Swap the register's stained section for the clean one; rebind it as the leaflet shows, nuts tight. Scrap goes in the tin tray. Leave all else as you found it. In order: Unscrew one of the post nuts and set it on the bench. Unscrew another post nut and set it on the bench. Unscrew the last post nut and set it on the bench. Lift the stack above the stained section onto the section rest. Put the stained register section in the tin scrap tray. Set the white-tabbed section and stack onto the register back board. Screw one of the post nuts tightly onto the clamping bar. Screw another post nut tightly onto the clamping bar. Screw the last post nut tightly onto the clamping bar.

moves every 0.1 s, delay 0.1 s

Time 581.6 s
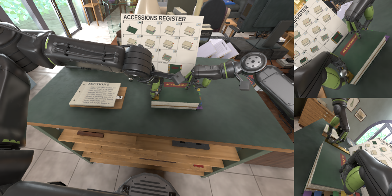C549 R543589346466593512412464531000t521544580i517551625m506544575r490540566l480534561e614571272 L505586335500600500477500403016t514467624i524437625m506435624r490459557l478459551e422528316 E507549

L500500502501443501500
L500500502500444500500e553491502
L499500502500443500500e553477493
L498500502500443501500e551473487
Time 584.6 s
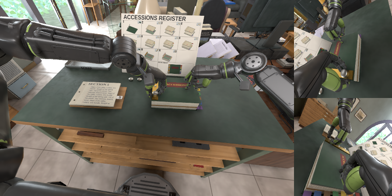C549 R543589346466593512412464531000t521544580i517551625m506544575r490540566l480534561e614571272 L504586335499600501411499454028t515475624i524432625m505433625r490458559l479460553e410522310 E507549

L500499501499536499500m501500501r500502503l500500502e497548512
L499499501500540499500r500501503l500500502e507553514
L499499501501546500500t500499500r500501503e519552515
L499499502500550500500l500500502
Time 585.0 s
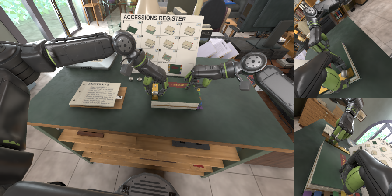C549 R543590346467593512412464531000t521544580i517551625m506544575r490540566l480534561e614571271 L504587336500600500402500519028t515475624i524432625m506432626r490460563l478460556e412546316 E507549

L499500502500554500500r500500502
L500500501500547500500m500500499l501500502
L500499500500526500500
Ll500500502
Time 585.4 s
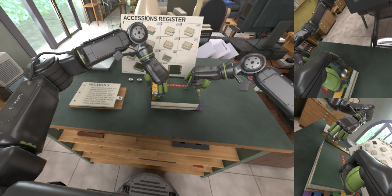C549 R542590346466593512412464531000t521544580i517551626m506544575r490540566l480534561e614571271 L504587336500600500432501573027t515474624i524432625m506432625r490460565l479460558e426552320 E507549

Ll500500501
hold
Lt500495500i500505500m500499500r500500501l501501501
hold
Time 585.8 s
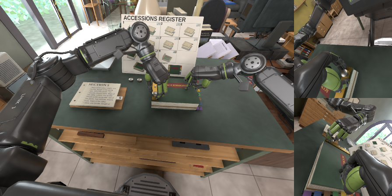C549 R542590346466593512412464531000t521544580i517551625m506544575r490540566l480534561e614571271 L504587336500600500432500573027t515473624i524433625m506431625r490460566l478461559e427551320 E507549

L500500500500499500500t500495500i500501500
Lt500496500
L499500500500496500500t500496500
L499500500500490500500t500495500
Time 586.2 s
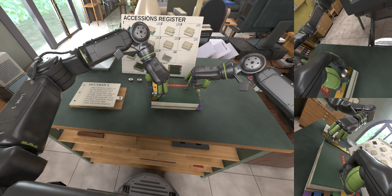C549 R542590346466593512412464531000t521544580i517551625m506544575r490540566l480534561e614571271 L504587336500600500430500571021t515468625i524433626m506431625r490460567l479461560e426551320 E507549

L499500499500480500500t500497499i499504499m500502500r500500499e480498496
L500499498501463500500t501493497i499507498m500504499r500500497l500500498
L500499498501451500500t502491496i499507498m500505498l501500497
L500499498500451499500t502491497i499505499m500503499r500500497e465480486
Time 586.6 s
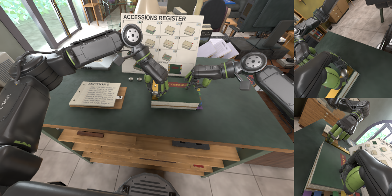C549 R543589346466593512412464531000t521544580i517551625m506544575r490540566l480534561e614571272 L504587336499600501404499529018t514467624i524435625m506433625r490460564l479461558e414549317 E507549

L501499499500454499500r500500497l501499497
L501499499500457499500t502489497i499506499m500503499r500500497
L501499499500458499500t502487496i499507498m500504498r500500497l500500498
L501499500499459500500t502485495i499507498m500505498r500500497l500500498e503474497
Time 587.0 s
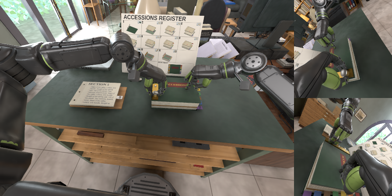C549 R543589346466593512412464531000t521544580i517551625m506544575r490540566l480534561e614571272 L504586336500600501407500464018t515467624i524435625m507433624r490460561l479460555e407539313 E507549

L501499500499459500500t503484494i499508497m499506498l500500498
L501499500500457500500t503483495i499508498r500499497l500499498
L501499501501454500500t503485495i499507498m500505499l500499498e528482507
L501499501500449500500t503484494i498508498
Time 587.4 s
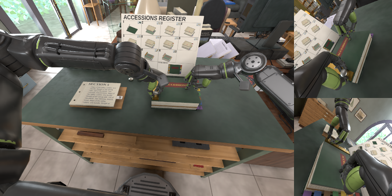C549 R543590346467593512412464531000t521544580i517551625m506544575r490540566l480534561e614571272 L504587335500600500446500416017t514466624i525436625m506434624r490460558l479460552e414530314 E507549

L501499502500445500500
L501499502500444501500m500505498r500499499l500499499e555487508
L501499502500443501500
L500499502500443501500e554489500
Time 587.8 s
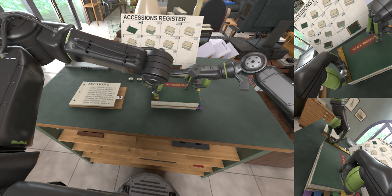C549 R542590346466593512412464531000t521544580i517551626m506544575r490540566l480534561e614571272 L505586335501600500525500403017t514467624i524436625m506434624r490459556l478459551e435525318 E507549

L499499501500444501500t504482494r499498499e551481493
L499499501499444501500e550475486
L499499500499453501500e539481487
L498499500500476501500
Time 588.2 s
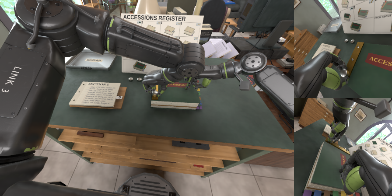C549 R542589346466593512412464531000t521544580i516552626m506544575r490540566l480534561e614571272 L505586336500600501586500449017t515466624i524436625m506434624r490457556l478458551e454517313 E507549

L498499500t503486496i499507498m500504499
L498499500499499500500t502488496i499506498m500503499
Lt502485495
Lt502483495i498507498m500504499
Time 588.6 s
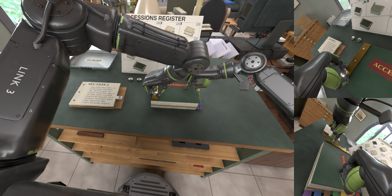C549 R542590346466593512412464531000t521544580i517552626m506544575r490540566l480534561e614571272 L505586336500600501589500454017t515467624i524436625m506434624r490457556l478458551e456517313 E507549

Lt501491497i499504499m500502499
L498499500499501500500t500499500i500501500m500501500
L498499499499504500500t500502500i500498500m500498500
L498499499500511500500t500503500i500497500m500497500
L499500499500523500500m500497500
L499500500499539500500i500499500m500501500e475490498
